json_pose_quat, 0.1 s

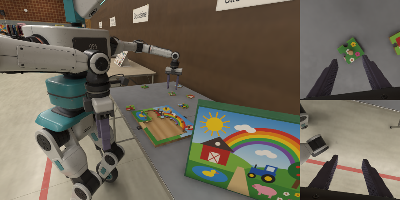R 354 -223 128, 0 0 -100, 79 -62 0, 58. L 380 617 66, 0 0 -100, 100 8 0, 58. Base. Camera 639 -542 458, -33 85 -40, 92 38 4
{"right": {"position": [0.354, -0.223, 0.128], "rotation": [0.001, -0.899, -0.438, -0.002], "gripper": 0.058}, "left": {"position": [0.380, 0.617, 0.066], "rotation": [0.001, -0.678, -0.735, -0.001], "gripper": 0.058}, "base": [0.000, 0.000, 0.000]}

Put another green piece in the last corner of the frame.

{"left": {"position": [0.381, 0.623, 0.053], "rotation": [0.001, -0.679, -0.734, -0.001], "gripper": 0.025}}
